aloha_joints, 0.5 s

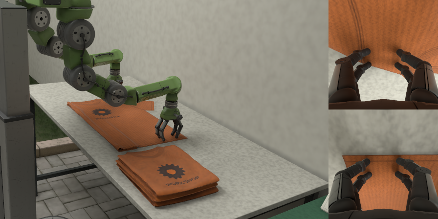R joints 5 5 42 50 139 120 -40, 553 -240 20, 0 0 -100, -99 11 0, 58, tips 18 -37 146, 18 37 147, -18 37 147, -18 -37 147. L joints 15 35 17 36 34 -108 13, 620 346 20, 0 0 -100, -99 11 0, 58, tips 19 37 146, 18 -37 146, -18 -37 146, -18 37 147. Torso joints 739. Base. Camera -613 -1524 775, 62 71 -34, 77 -64 8
[0.267, 0.619, 0.303, 0.631, 0.602, -1.885, 0.224, 0.46, 0.019, 0.037, 0.146, 0.018, -0.037, 0.146, -0.018, -0.037, 0.146, -0.018, 0.037, 0.147, 0.093, 0.096, 0.734, 0.867, 2.435, 2.091, -0.699, 0.46, 0.018, -0.037, 0.146, 0.018, 0.037, 0.147, -0.018, 0.037, 0.147, -0.018, -0.037, 0.147, 0.739, 0.000, 0.000, 0.000]

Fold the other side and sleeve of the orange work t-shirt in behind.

[0.267, 0.639, 0.277, 0.615, 0.586, -1.851, 0.208, 0.46, 0.019, 0.037, 0.146, 0.018, -0.037, 0.147, -0.018, -0.038, 0.146, -0.018, 0.037, 0.147, 0.093, 0.107, 0.712, 0.861, 2.449, 2.064, -0.683, 0.46, 0.018, -0.037, 0.147, 0.018, 0.038, 0.147, -0.018, 0.037, 0.147, -0.018, -0.037, 0.147, 0.738, 0.000, 0.000, 0.000]
